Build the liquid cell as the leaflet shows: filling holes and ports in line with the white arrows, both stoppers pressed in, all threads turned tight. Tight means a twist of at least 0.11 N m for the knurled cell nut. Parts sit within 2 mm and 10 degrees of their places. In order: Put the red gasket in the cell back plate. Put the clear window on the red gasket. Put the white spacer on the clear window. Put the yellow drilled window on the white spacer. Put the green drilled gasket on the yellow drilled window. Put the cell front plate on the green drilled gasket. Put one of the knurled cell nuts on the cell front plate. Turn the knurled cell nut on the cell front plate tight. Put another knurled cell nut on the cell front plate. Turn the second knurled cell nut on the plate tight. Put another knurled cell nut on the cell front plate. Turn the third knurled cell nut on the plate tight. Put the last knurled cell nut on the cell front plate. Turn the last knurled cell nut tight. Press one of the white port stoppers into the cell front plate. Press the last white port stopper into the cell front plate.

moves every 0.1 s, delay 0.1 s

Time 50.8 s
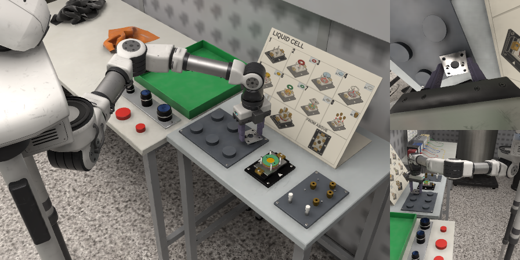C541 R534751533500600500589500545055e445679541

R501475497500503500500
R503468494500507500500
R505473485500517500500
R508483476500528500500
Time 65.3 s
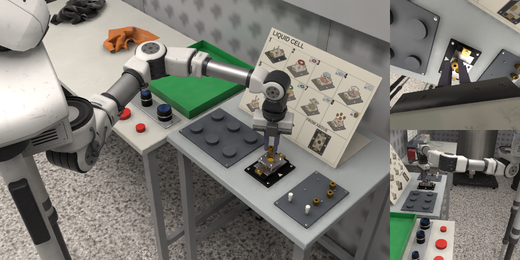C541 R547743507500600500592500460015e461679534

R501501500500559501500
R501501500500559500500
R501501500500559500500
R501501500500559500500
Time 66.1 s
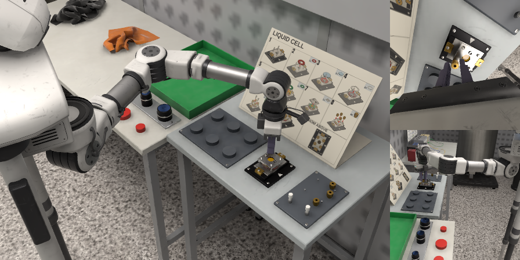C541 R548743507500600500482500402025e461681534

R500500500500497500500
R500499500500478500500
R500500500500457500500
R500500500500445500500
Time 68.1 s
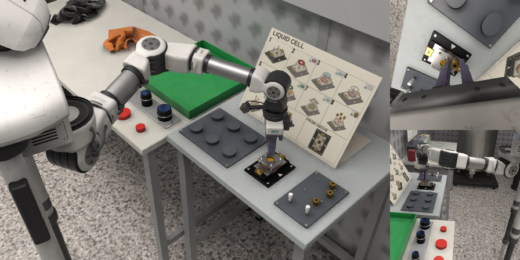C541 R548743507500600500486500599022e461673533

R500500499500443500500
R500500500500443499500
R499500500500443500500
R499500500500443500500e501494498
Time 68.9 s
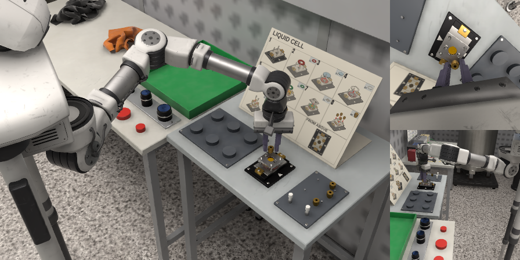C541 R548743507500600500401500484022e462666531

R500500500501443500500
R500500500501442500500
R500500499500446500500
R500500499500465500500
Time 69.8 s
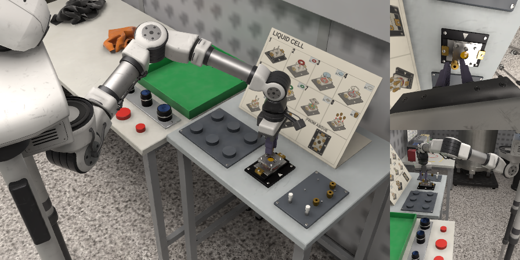C541 R548743507500600500452500412022e463660529

hold
hold
hold
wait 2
R500500500499523500500
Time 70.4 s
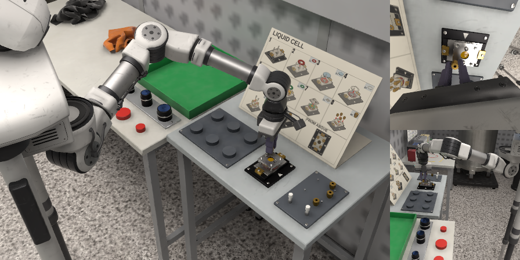C541 R548743507500600500452500412016e463660528

R500500500499546500500
R500500500500559500500
R500500500500560500500e499515506
R500500500500560500500
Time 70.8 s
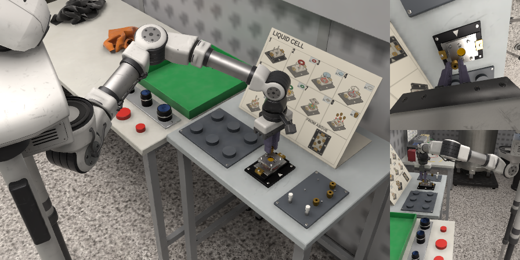C541 R548743507500600500411500455016e462665530

R500499500500560500500
R500499500500560500500
R500499500500560501500
R500499500500560501500
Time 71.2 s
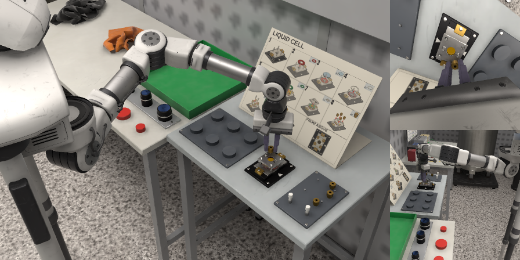C541 R547743507500600500407500536016e461669532

R501499500500560500500
R501499500499560500500
R501499500499560500500
R501499500500560500500
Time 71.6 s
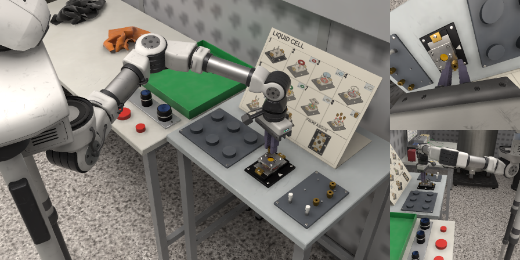C541 R547743507500600500464500593016e461673533

R501499500500560500500
R501499499500561500500
R501499499499561500500
R501499499499560500500
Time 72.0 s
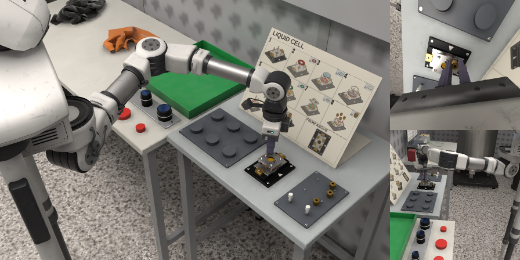C541 R547743507500600500546500589016e461675533

R501499499499560500500
R501499499500560500500
R501499499500560500500
R501499499499560500500
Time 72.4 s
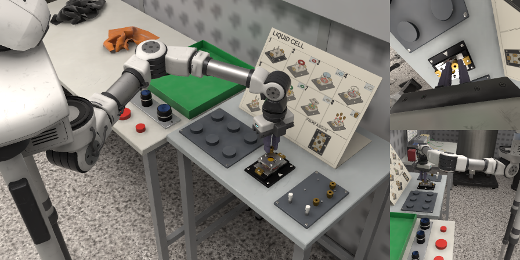C541 R547743507500600500597500526016e461678534

R501499499499560500500
R501499499500560500500
R501498499500560500500
R501498499500561500500
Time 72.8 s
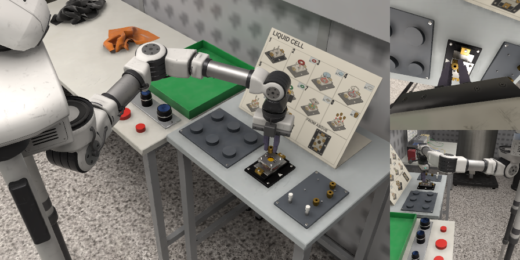C541 R547743507500600500584500446016e461680534

R500498499500557500510
R500498499500537500507
R500498499500515500500
hold
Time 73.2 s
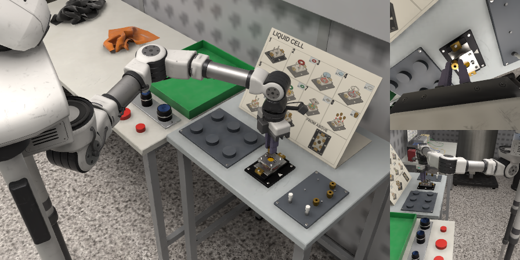C541 R547743507500600500535500406016e461681534

hold
R500498499500500500500
hold
hold
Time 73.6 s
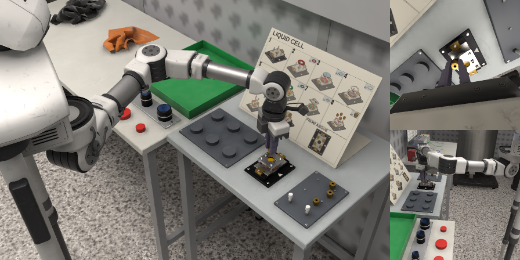C541 R548743507500600500534500406022e461680534

R500501501500496500500
R500501501500477500500
R500501501500455500500
R500500500500443500500
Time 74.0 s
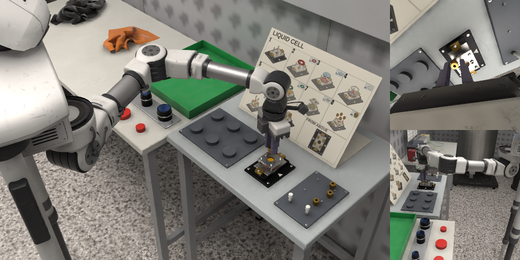C541 R548743507500600500552500415023e461680534

R500500500500440500500
R500499500500440500500e499498500
R500500500500440500500
R500500500500440500500
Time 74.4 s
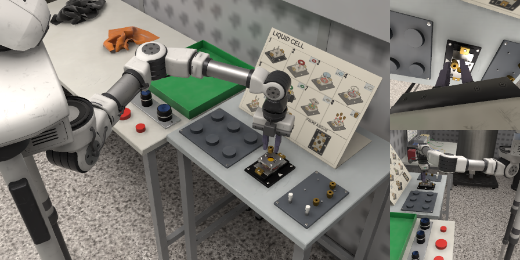C541 R548743507500600500598500481023e461679534

R500500500500440500500
R500500500500440500500
R500500500500440500500
R500500500500440499500
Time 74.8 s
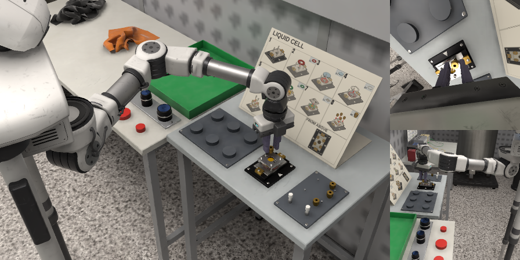C541 R548743507500600500580500560023e461676533

R500500500500440499500
R499500500500440500500
R500500500500440500500
R500500500500440500500
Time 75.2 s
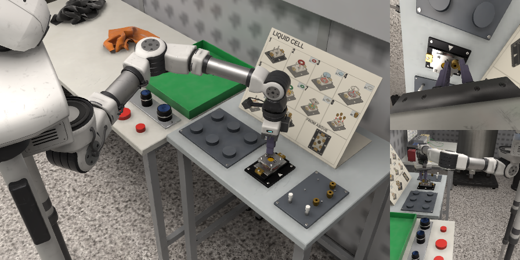C541 R547743507500600500509500600023e461673533

R500500500500440500500
R500500500500440500500
R500500500500440500500e501494498
R500500500500440500500
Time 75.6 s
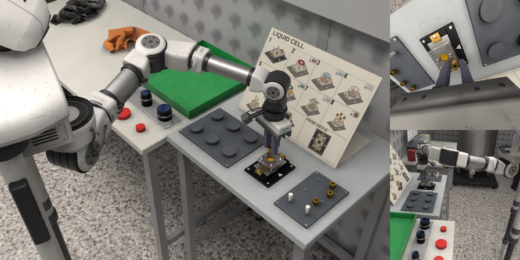C541 R548743507500600500432500574023e461670532

R500500500500440500500
R500500500501440500500
R500500500501440500500
R500500500500440500500
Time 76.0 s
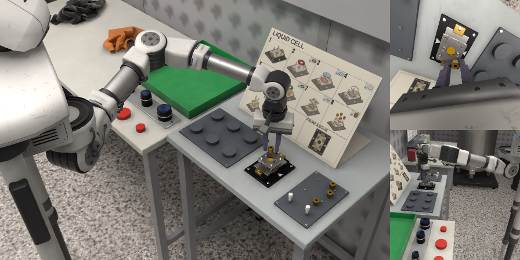C541 R548743507500600500400500499023e462666531

R500500500500440500500
R499500500500440500500
R500500499500443500486
R500500500500463500500e501496498
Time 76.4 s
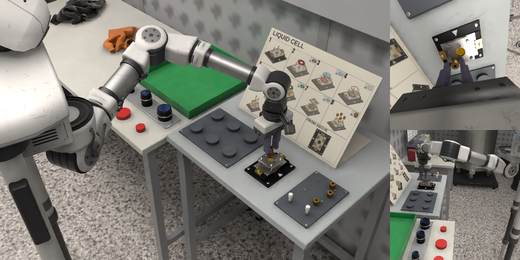C541 R547743507500600500433500425023e462662529

R500500500500485500500
hold
hold
hold
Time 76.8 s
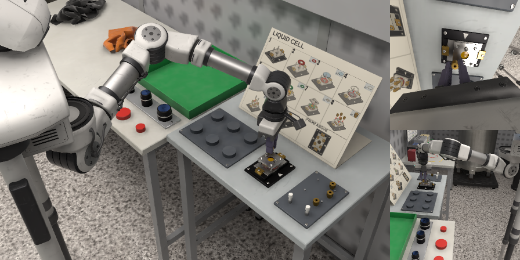C541 R548743507500600500453500412015e462662529

R499500500500500500493
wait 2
R499500500500524500500
R499500500500547501500
R499500500500560501500
R500500500500561500500
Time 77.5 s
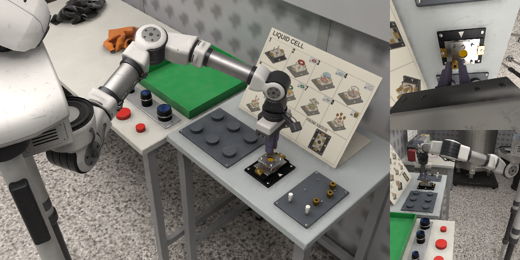C541 R548743507500600500422500438015e462664530

R500500500499560500500
R500500500499560500500
R500500500500560500500
R500500500500560500500
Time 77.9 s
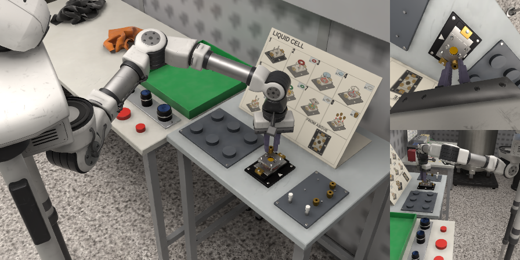C541 R547743507500600500401500517015e461669532

R501500500500560500500
R501500500500560500500
R501500500500560500500
R501499500500560500500
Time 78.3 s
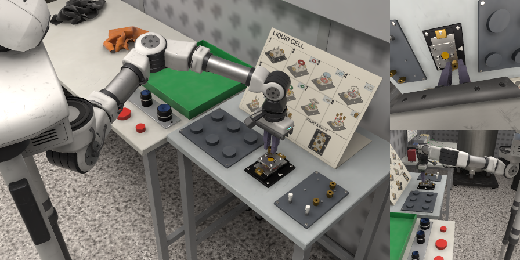C541 R547743507500600500446500584015e461672533

R501499500500560500500
R501499500500560500500
R501499500500560500500
R501499499500560500500
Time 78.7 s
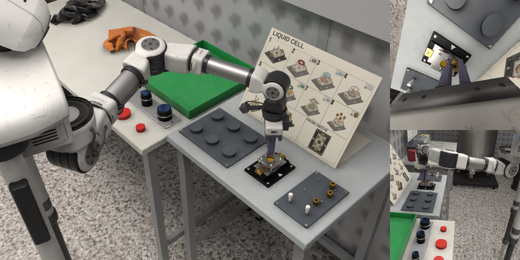C541 R547743507500600500526500597015e461675533

R501499499500561500500
R501499499500561501500
R501499499500560501500
R501499499499560500500
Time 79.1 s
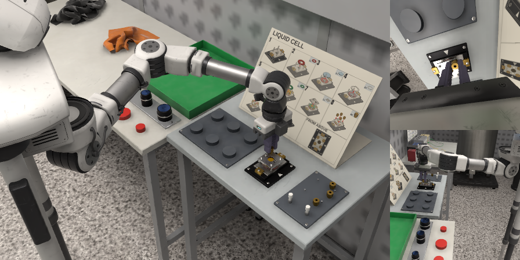C541 R547743507500600501589500545015e461677534

R501499499499560500500
R501499499499560500500
R501499499500560500500
R500499499500560500500
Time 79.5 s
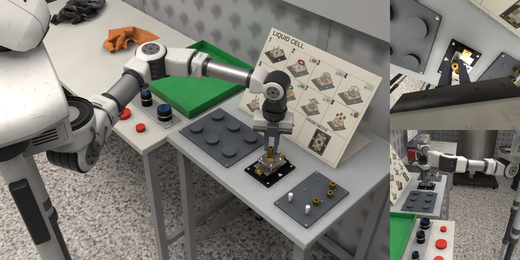C541 R547743507500600500593500464015e461679534

R500499499500561500500
R500499499500557500510
R500499499500537500507
R500499499500515500500
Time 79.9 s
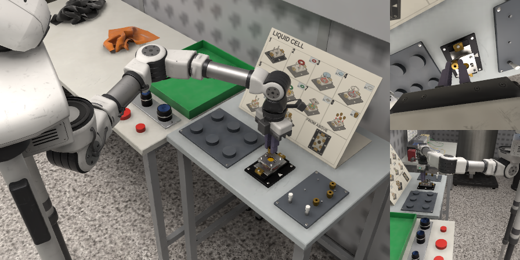C541 R548743507500600500540500408015e461681534

hold
R500500500500496501500
R500500500500477501500
R500500500500455500500
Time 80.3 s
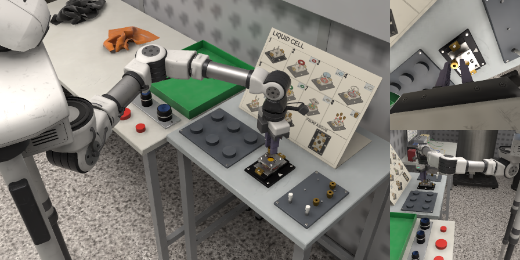C541 R548743507500600500538500408022e461681534

R500500500500443499500
R500500501500440500500e500499500
R500500500500440500500
R500500500500440500500
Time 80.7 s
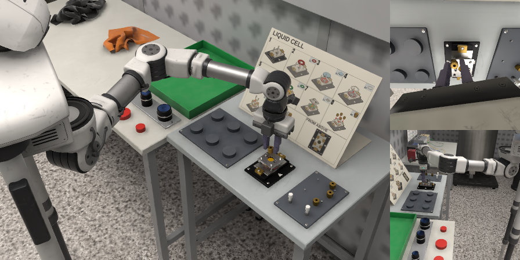C541 R548743507500600500592500461022e461680534

R500500500500440500500
R500500500500440500500
R500500500500440500500
R500500500500440500500
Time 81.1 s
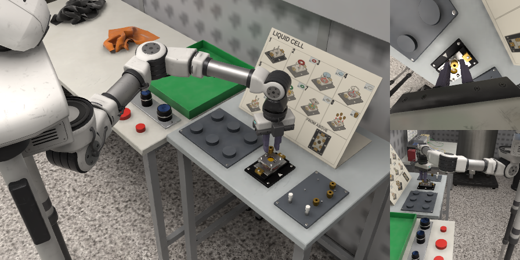C541 R548743507500600500591500542022e461677534

R500500500500440500500
R500500500501440500500
R499500500501440500500
R499500500500440500500
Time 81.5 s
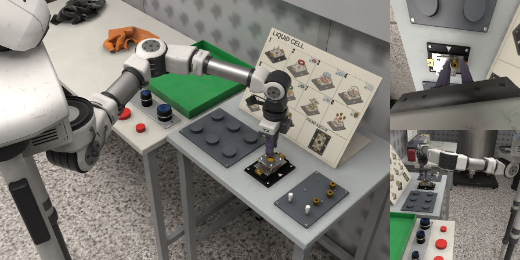C541 R548743507500600500530500596022e461674533

R500500500500440499500
R500500500500440500500
R500500500500440500500e502495498
R500500500500440500500
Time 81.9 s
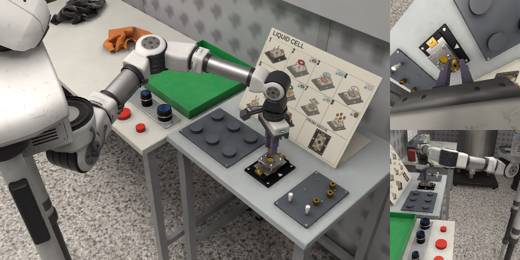C541 R547743507500600500449500586022e461672533

R500500500501440500500
R500500500501440500500
R500500500500440500500
R500500500500439500500
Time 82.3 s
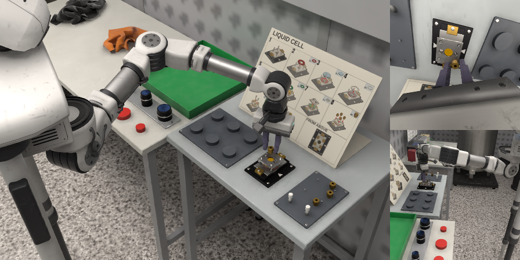C541 R548743507500600500402500520022e462668531

R500500500500439500500
R500500500500440500500
R500500500500440500500
R500500500501444500486e500492497
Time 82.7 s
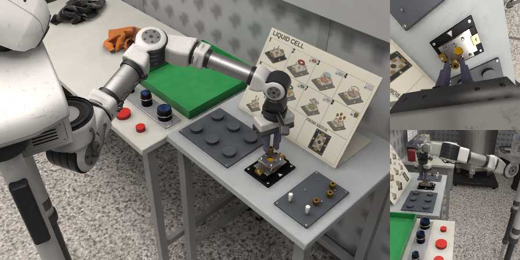C541 R547743507500600499420499440022e462664530

R500500500501463500500
R500500500500485500500
hold
hold
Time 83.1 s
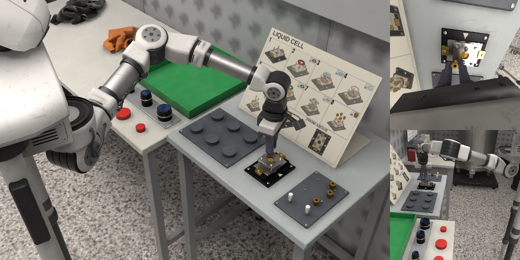C541 R548743507500600500452500412016e462663529

hold
R500499500500523500500
R500499500500546500500
R500499500499559500500
R500499500499560500500
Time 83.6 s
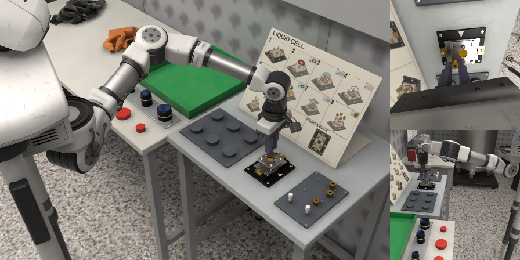C541 R548743507500600500422500438016e462665531

R500499500500560500500
R500499500500560500500
R500499500500560500500
R500499500500560500500
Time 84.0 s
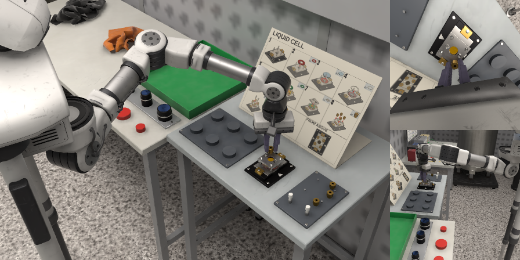C541 R547743507500600500401500516016e461669532

R500499500500560500500
R501499500500560500500
R501499500500560500500
R501499500500560500500
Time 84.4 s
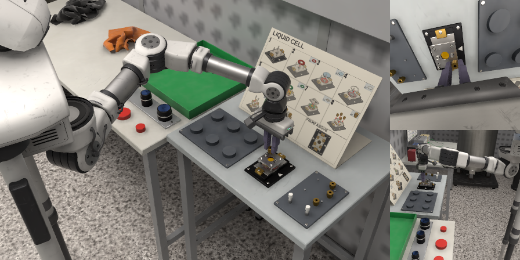C541 R547743507500600500446500584016e461673533

R501499500500561500500
R501499500500561500500
R501499499500560500500
R501499499500560500500
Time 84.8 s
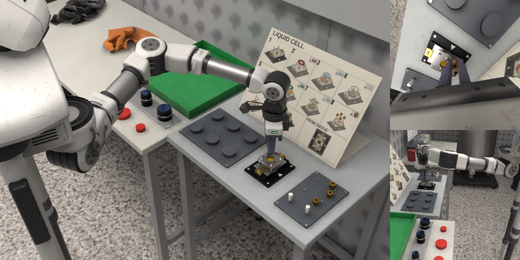C541 R547743507500600500527500596016e461675534

R501498499500560500500
R501498499500560500500
R501498499500560500500
R501498499499560501500
